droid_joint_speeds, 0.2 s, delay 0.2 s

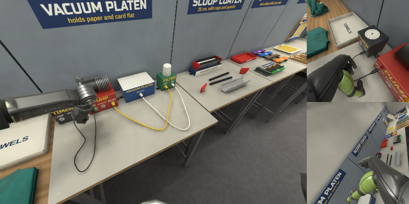R joints 111 52 -55 116 -128 92 -42, 497 -208 1431, 81 56 -19, 57 -82 -3, 96, tips 15 -12 123, 21 106 124, 4 106 125, -13 107 122, -28 104 102. L joints 91 40 -107 93 -117 87 -8, 565 269 909, 46 -15 -87, 22 -94 28, 25, tips 17 -19 106, 16 -75 108, 7 -43 74, -10 -40 66, -21 -39 60. Torso joints 430. Base. Camera 104 -10 1403, 71 -9 -69, -13 -99 0

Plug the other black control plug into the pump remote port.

[0.01, -0.01, 0.00, -0.01, 0.01, 0.00, -0.01, 0.00, 0.000, 0.000, 0.000, 0.000, 0.000, 0.000, 0.000, 0.000, 0.000, 0.000, 0.000, 0.000, 0.000, 0.000, 0.000, 0.45, -0.14, -0.20, 0.58, 0.18, 0.42, 0.12, 0.74, 0.000, 0.000, 0.000, 0.000, 0.000, 0.000, 0.000, 0.000, 0.000, 0.000, 0.000, 0.000, 0.000, 0.000, 0.000, -0.005, 0.000, 0.000, 0.00]
